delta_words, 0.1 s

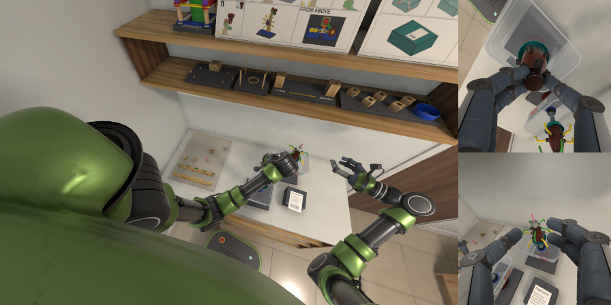R 466 564 325, -19 34 92, 98 12 16, 32, tips 0 -25 145, 12 24 147, -12 24 147. L 189 725 342, 1 100 -2, -30 2 95, 18, tips 0 21 146, 12 -15 145, -12 -14 145. Base. Camera 1020, 0 83 55, 100 0 0

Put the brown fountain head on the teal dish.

R right 1 down 1 away 1 tipaway 0 open 1t500500500i500500500m500500500 L left 1 down 15 near 1 tipaway 0 close 15t500468484i500522491m500520491 B500500500
